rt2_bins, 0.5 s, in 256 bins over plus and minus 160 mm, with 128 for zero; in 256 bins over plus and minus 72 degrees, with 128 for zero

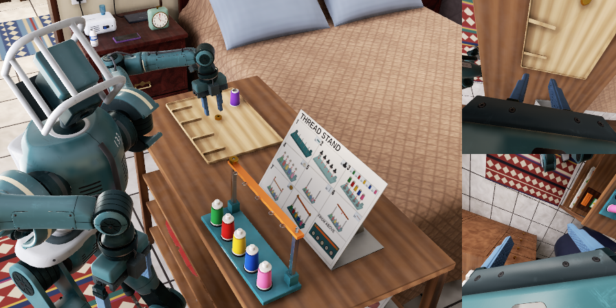R 414 -290 367, 0 0 -100, 0 100 0, 110. L 86 596 190, 10 4 -99, 57 82 9, 40. Base. Camera 924 -804 1220, -39 70 -60, 88 48 0

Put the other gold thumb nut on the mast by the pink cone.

0 128 128 128 128 128 128 0 81 210 103 122 124 182 162 128 128 128
